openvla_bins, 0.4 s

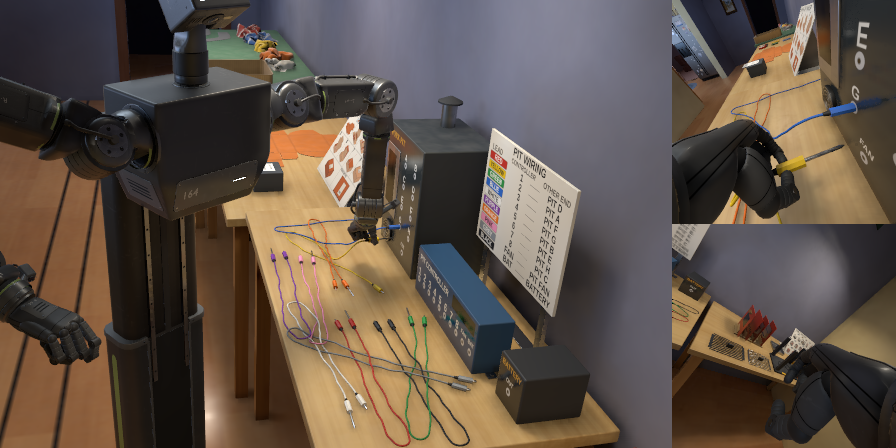R -372 204 1057, 27 91 31, 91 -15 -38, 13, tips 14 22 91, 14 58 91, 6 37 62, -9 34 56, -18 33 50. L 98 53 2052, 30 80 52, 52 33 -79, 2, tips 14 -27 90, 16 -47 92, 5 -38 53, -8 -36 47, -18 -35 43. Base. Camera 994, 5 -91 -42

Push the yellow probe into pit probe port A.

128 128 128 128 128 128 42 128 128 128 128 128 128 128 128 128 128 128 128 128 128 128 121 59 104 100 136 128 1 128 126 127 128 130 126 128 128 128 128 128 128 128 128 128 128 128 128
